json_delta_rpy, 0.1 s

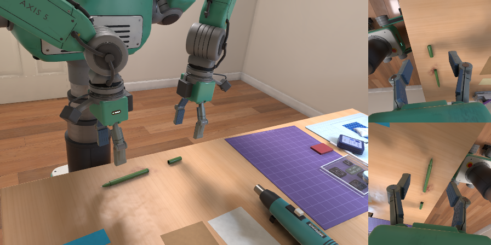R 433 -115 849, 0 5 -100, -100 1 0, 70. L 436 95 851, 1 -10 -100, 100 -1 1, 70. Camera 916 -345 1213, -66 58 -47, 61 78 11

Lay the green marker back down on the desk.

{"right": {"position": {"x": -0.2, "y": -4.1, "z": 6.2}}, "left": {"position": {"x": 0.1, "y": 4.1, "z": 6.4}}}
